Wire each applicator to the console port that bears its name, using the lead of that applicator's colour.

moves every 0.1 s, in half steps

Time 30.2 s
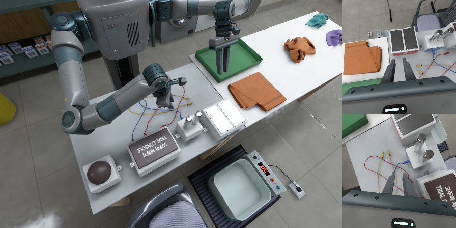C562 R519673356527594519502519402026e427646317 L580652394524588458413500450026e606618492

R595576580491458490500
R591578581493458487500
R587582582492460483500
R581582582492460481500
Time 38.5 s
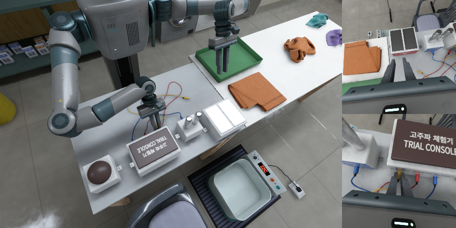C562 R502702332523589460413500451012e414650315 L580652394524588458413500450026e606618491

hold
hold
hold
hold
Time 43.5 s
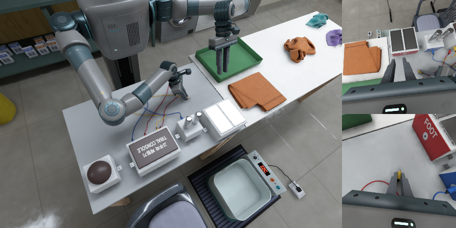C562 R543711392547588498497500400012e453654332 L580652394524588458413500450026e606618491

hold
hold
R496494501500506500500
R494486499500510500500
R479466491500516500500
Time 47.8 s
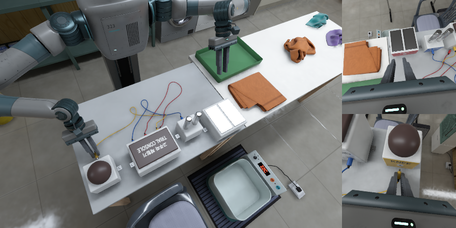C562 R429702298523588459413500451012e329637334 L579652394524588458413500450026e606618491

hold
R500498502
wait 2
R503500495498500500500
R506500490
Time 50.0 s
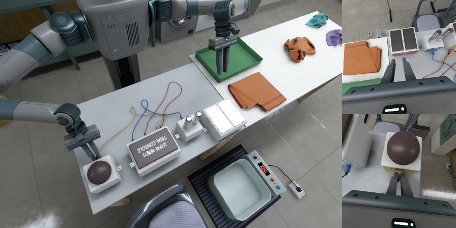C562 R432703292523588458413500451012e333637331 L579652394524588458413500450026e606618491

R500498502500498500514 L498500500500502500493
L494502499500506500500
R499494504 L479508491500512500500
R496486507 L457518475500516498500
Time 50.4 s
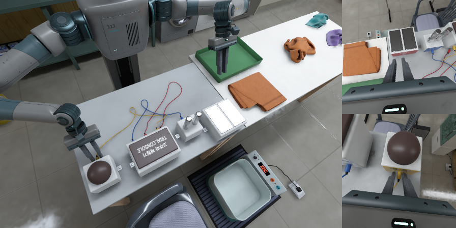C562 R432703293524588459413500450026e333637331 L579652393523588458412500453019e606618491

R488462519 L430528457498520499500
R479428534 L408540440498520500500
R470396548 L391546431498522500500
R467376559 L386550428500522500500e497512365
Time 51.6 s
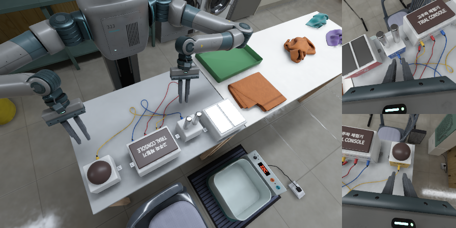C562 R425672306524588458413500450026e325626336 L530676361508587452401500485019e598629434

L395570428498522500500
L399574429498522500500
L411578435498522500500
L425580442498522500500
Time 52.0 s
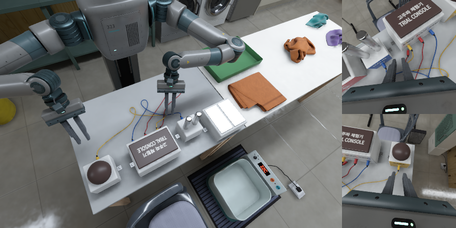C562 R425672306524588458413500450026e325626336 L514688349502587451400500497019e589637418

L446574455498520500500
L465562467498520500500
L481544480498520500500
L492526492498516500500
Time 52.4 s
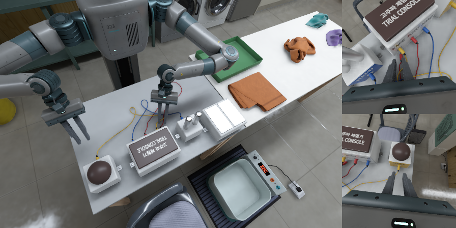C562 R425672306524588458413500450026e325626336 L506699342496587451400500508019e584644414

L498514499498512500500
hold
hold
hold
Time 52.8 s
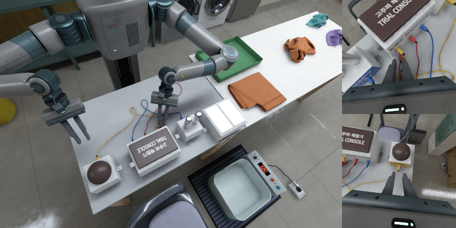C562 R425672306524588458413500450026e325626336 L506701341494587450401500513019e585646415

hold
hold
L502498501
L505498503
R503496503
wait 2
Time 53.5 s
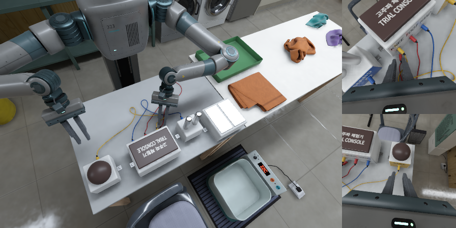C562 R425672306524588458413500450026e325626336 L506701342494587450401500513019e585645416

R501498504
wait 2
L499512496
L497524488
L492530485
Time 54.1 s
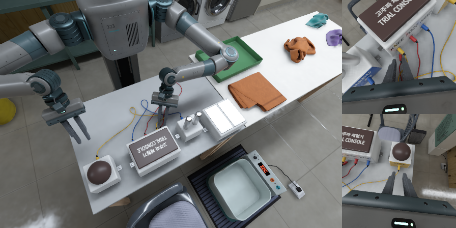C562 R425672306524588458413500450026e325626336 L506703341494587450401500514019e585646415

L489526486
L487526489
L489526488
L493526487
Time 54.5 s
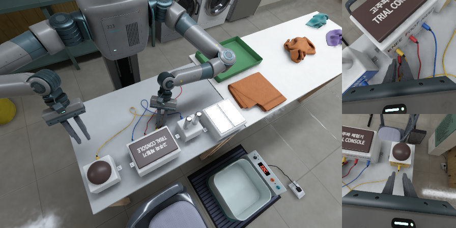C562 R425672306524588458413500450026e325626336 L505707338494587450401500513019e583649414

L495524489
hold
L497512495
hold
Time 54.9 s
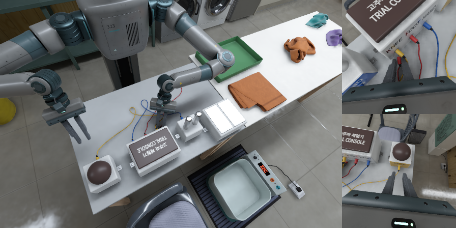C562 R425672306524588458413500450026e325626336 L504709337493586450401500514019e582651413

hold
hold
hold
L500504500502498500497
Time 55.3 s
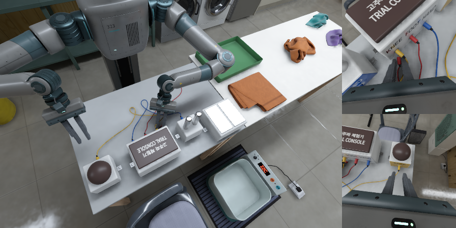C562 R425672306524588458413500450026e325626336 L504709337493586450401500514018e582651413

hold
L502504500
L502502501
hold
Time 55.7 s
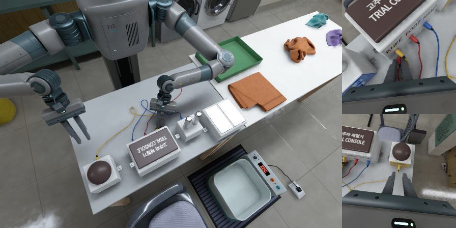C562 R425672306524588458413500450026e325626336 L504710337493587451401500513016e582651413

hold
hold
hold
L500500502500498500484
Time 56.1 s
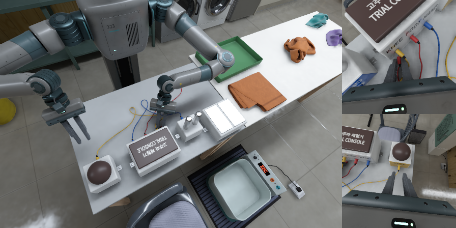C562 R425672306524588458413500450026e325626336 L504710337494587451401500513016e582651413

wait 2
L500500502500500500500
L501498504
L504496507
L511484520
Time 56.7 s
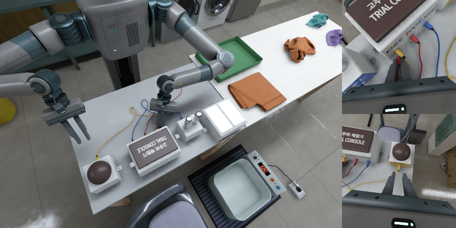C562 R425672306524588458413500450026e325626336 L504710337494587451401500513012e582651413

L526466541
L547450567500498500500
L566440589502492500500
L584442601502484501500
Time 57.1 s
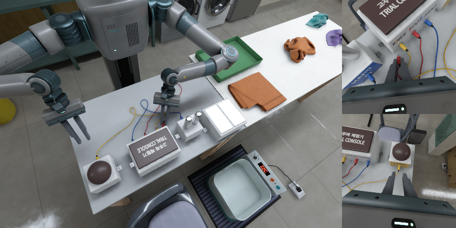C562 R425672306524588458413500450026e325626336 L510704345494587450401500511012e588647420

L594448609504478501500
L602458611504474501500
L608466610504472499500
L614476607504472499500
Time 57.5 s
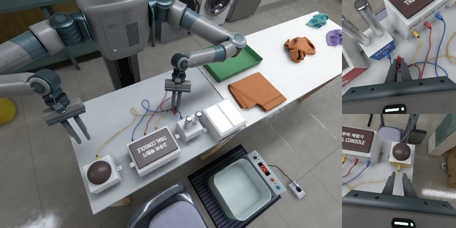C562 R425672306524588458413500450026e325626336 L526696362500587451400499498012e599641438

L617484604504472499500
L622490599502470500500
L627496593502470500500
L631506584501470498500
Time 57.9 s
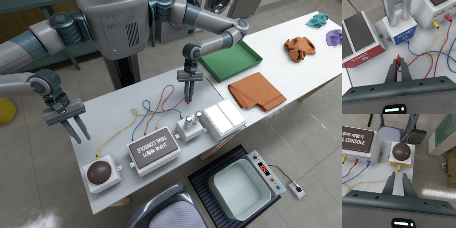C562 R425672306524588458413500450026e325626336 L542694376507588453401499485012e605637463

L634518573500472498500
L631530549500472498500
L619536517500472498500
L596534490500470498500
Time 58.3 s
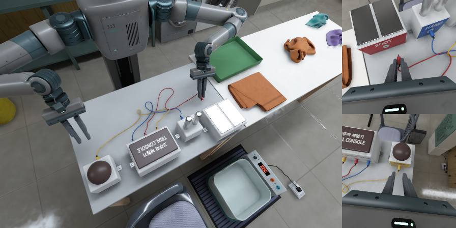C562 R425672306524588458413500450026e325626336 L566698387515588455405500467012e606635485

L569526469497470497500
L542516468497472497500
L521506476495478497500
L510500489498484499500
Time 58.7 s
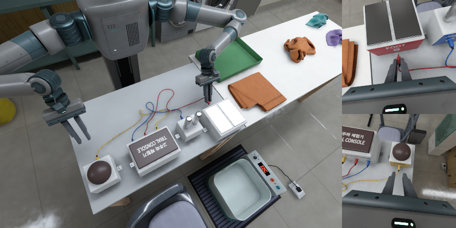C562 R425672306524588458413500450026e325626336 L575702382523587457412500453012e606638482

L503498497498492499500
L500498500
hold
hold
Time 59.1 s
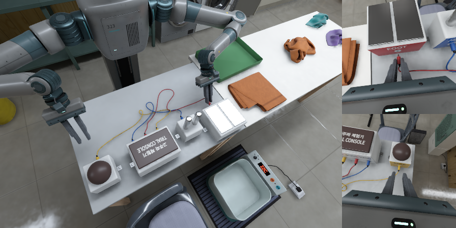C562 R425672306524588458413500450026e325626336 L575702381525587457413500450012e606638481

hold
hold
hold
L498498500
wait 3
L502498500
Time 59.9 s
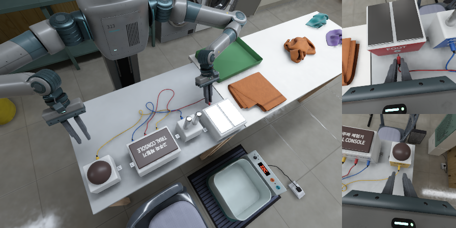C562 R425672306524588458413500450026e325626336 L575702381525587457413500450012e606638480

L504498499
L505498497
L507496494
L508496492498502500500
